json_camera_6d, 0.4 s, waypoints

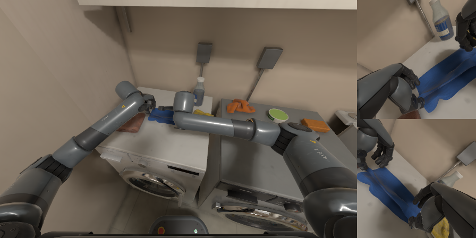R 14 -13 644, 1 66 75, 10 -75 65, 32, tips 17 23 123, 26 71 125, 6 71 124, -15 70 121. L -162 -52 690, 1 67 75, -25 72 -64, 32, tips 17 -23 123, 26 -71 124, 6 -71 124, -15 -71 121. Base. Head 0 46. Camera 1365, 0 -70 -72
{"right": {"position": [0.014, -0.013, 0.644], "rotation": [-0.995, -0.068, 0.068, 0.096, -0.751, 0.653], "gripper": 0.032, "thumb": [0.017, 0.023, 0.123], "index": [0.026, 0.071, 0.125], "middle": [0.006, 0.071, 0.124], "ring": [-0.015, 0.070, 0.121]}, "left": {"position": [-0.162, -0.052, 0.690], "rotation": [0.967, 0.180, -0.179, -0.254, 0.723, -0.642], "gripper": 0.032, "thumb": [0.017, -0.023, 0.123], "index": [0.026, -0.071, 0.124], "middle": [0.006, -0.071, 0.124], "ring": [-0.015, -0.071, 0.121]}, "base": [0.000, 0.000, 0.000], "head": [-0.001, 0.801]}

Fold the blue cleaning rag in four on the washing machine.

{"right": {"position": [0.040, -0.054, 0.587], "rotation": [-0.990, -0.095, 0.100, 0.136, -0.803, 0.580], "gripper": 0.032, "thumb": [0.016, 0.022, 0.123], "index": [0.026, 0.071, 0.125], "middle": [0.006, 0.071, 0.124], "ring": [-0.015, 0.070, 0.121]}, "left": {"position": [-0.166, -0.089, 0.653], "rotation": [0.881, 0.355, -0.314, -0.473, 0.693, -0.544], "gripper": 0.032, "thumb": [0.017, -0.023, 0.123], "index": [0.026, -0.071, 0.124], "middle": [0.006, -0.072, 0.124], "ring": [-0.015, -0.071, 0.121]}, "base": [0.000, 0.000, 0.000], "head": [-0.001, 0.801]}
